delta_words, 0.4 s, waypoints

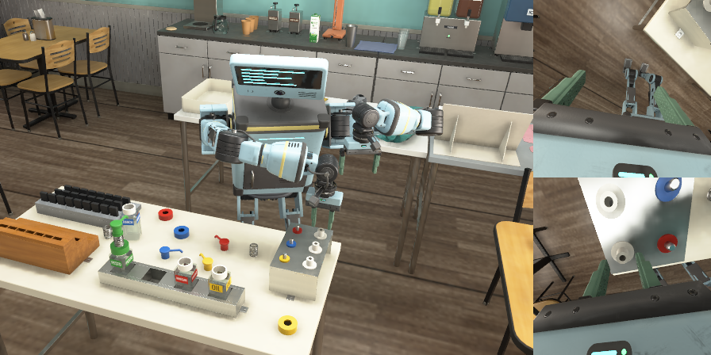R 205 902 1305, 0 100 -1, -96 0 29, 42. L 343 797 1490, 0 100 0, -99 0 -12, 110. Base. Camera 1049, 1 49 87, 100 -3 0

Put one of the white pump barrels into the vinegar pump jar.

R left 1 down 30 near 1 L right 0 B500500500
